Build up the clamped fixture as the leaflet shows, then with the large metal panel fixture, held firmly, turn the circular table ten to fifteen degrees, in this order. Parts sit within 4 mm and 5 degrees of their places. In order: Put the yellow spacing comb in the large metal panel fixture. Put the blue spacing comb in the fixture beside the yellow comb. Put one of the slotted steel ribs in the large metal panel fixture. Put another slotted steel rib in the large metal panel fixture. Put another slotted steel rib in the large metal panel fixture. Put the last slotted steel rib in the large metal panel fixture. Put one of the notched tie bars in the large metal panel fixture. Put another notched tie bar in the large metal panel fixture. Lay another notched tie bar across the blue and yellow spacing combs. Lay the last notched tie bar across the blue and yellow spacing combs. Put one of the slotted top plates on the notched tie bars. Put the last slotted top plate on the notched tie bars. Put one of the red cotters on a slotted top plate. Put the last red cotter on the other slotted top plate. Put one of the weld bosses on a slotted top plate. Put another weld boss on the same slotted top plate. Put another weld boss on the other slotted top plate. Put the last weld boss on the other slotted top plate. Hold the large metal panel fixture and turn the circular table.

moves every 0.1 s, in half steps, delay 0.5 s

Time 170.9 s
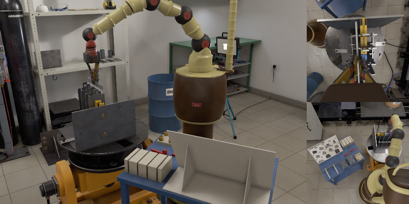C520 R408617672502600501416502446004e497502701

hold
hold
hold
R504494500
R506494501
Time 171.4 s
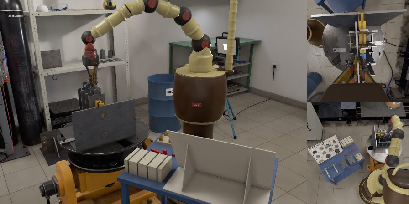C520 R406621673502600501416502446004e496504701

hold
hold
hold
hold
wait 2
R504496500
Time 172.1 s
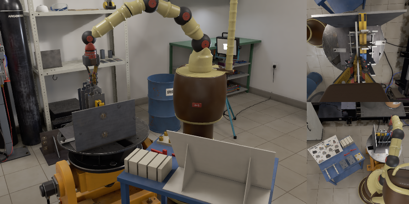C520 R406621673502600501416502446004e496504701

R506500501
R505504503
R505506503
R505506503
R503506502
R503504502
R503506502
R502506501
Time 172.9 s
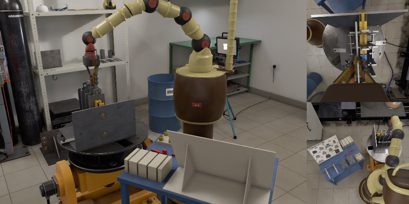C520 R407622673502600501416502446004e496504701

R502506501
R502504501
R503506502
R503506502
R502506501
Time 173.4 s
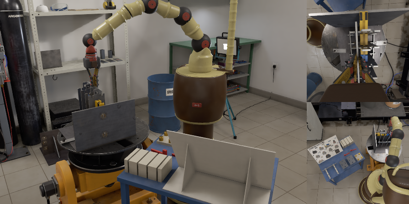C520 R407625673502600501416502446004e495506701

R502506501
R503506502
R503506502
R503504502
R503502499
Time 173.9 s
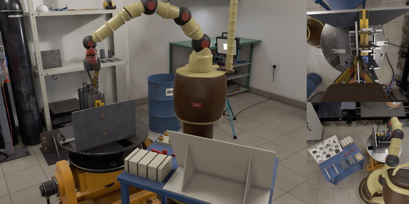C520 R407628673502600501416502446004e494507700

R503500499
hold
hold
R503498502500500500516
hold
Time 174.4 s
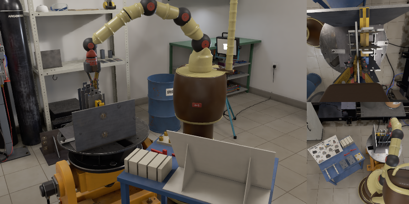C520 R407631673502600501416502446004e493509700

hold
hold
hold
R502496501
hold
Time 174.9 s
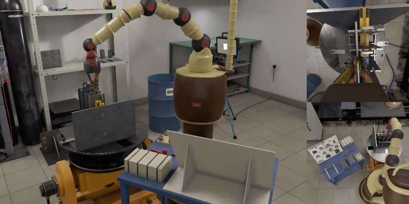C520 R407632673502600500416502446004e493509700

hold
hold
R503484502
R503470502
R504448500
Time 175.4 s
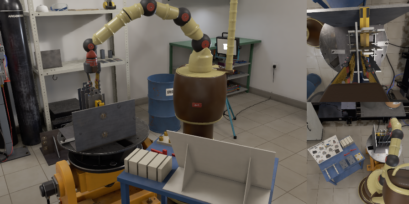C520 R407632673502600501416502446022e493509700

R511432497
R531414484500498500500
R556408468
R576416455500496500500
R589434444
R601460437501494498500
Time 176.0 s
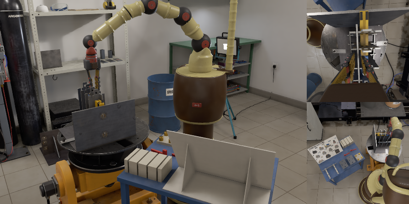C520 R407625673502600501416502446022e495506700

R608480432499492497500
R614500431499492497500
R614510431498492499500
R615518429498490499500
R615522429498490499500
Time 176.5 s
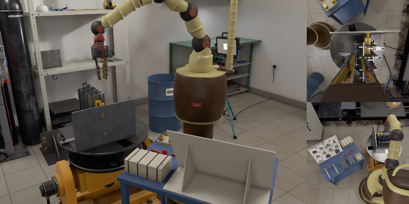C520 R424605662501600501417501444022e510491699

R614526431499490497500
R611530431499490497500
R611534431498490499500
R611534431498490499500
R611534431498490499500
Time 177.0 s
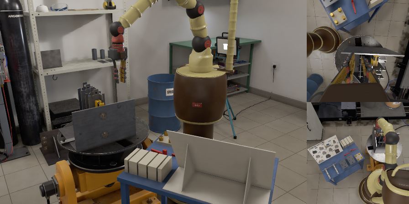C520 R453607643500600501422501437022e526482693

R611538431498490499500
R609538430498490499500
R610538433498490499500
R610540433498490499500
R610542433499492497500
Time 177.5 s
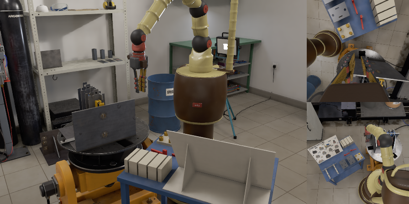C520 R482616624500600501428501431022e538481685

R609542430498492499500
R610542433498490499500
R609542435497490498500
R609542435497490498500
R609542435498490499500
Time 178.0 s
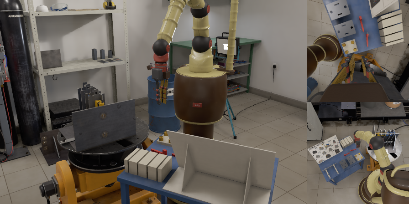C520 R510627606500600501434501425022e547485674

R609544435498490499500
R609546435497490498500
R608546436497490498500
R609548439498490499500
R609548439498490499500
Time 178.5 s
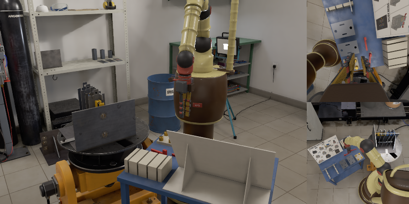C520 R538638588500600501441501419022e558492660

R608550441497492498500
R607552443497492498500
R606554444499492497500
R605554446499494497500
R594550452497496498500
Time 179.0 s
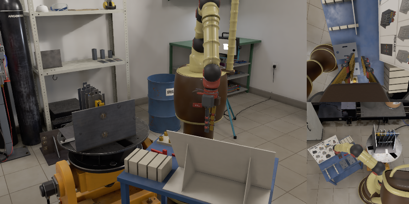C520 R567651571499600501448501415022e572504645

R583548459
R564540466497498498500
R547534477
R528524484
R516516493
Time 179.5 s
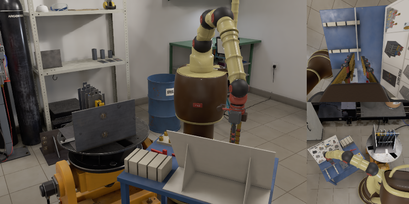C520 R595666555500600502453501411022e587522633

R505506499
hold
hold
R499496502
hold
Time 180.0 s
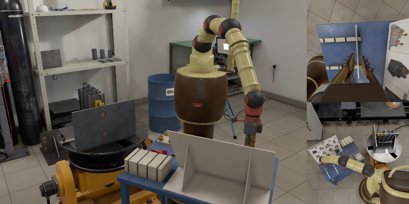C520 R608675548500600501455501411022e595535627

hold
hold
R496496502
hold
hold
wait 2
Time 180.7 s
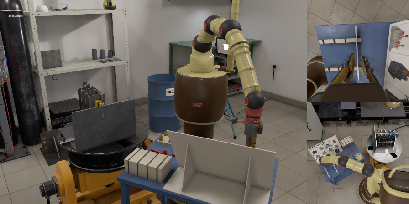C520 R609676548500600500455500411022e596537627

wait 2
R500502504
R501510505
R501522505
R500528504
R498532503
R499528502
R499520502
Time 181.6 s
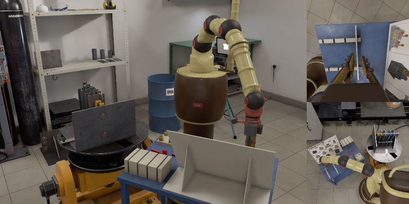C520 R608676548500600500455500411022e596537627

R500512504
hold
R499496502
R499496502500500500478
hold
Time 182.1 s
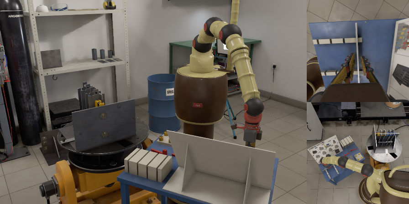C520 R609684548500600500455500411022e596543625

R499496502
hold
hold
hold
hold
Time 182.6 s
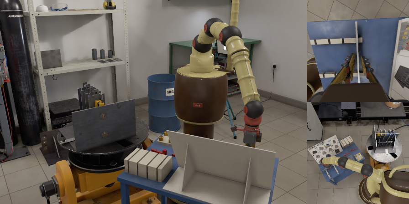C520 R609687549500600500455500411022e596544625

hold
hold
hold
R499494502
R499484502
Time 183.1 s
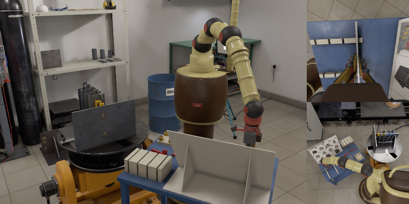C520 R609687548500600500455500411005e596544625

R499474502
R499468502
R498472503
R498482503
hold
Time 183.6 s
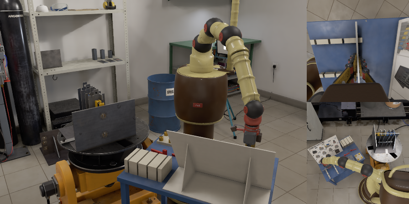C520 R609686549500600501455501411004e596544625

hold
hold
R499482502
R499468502
R499448502
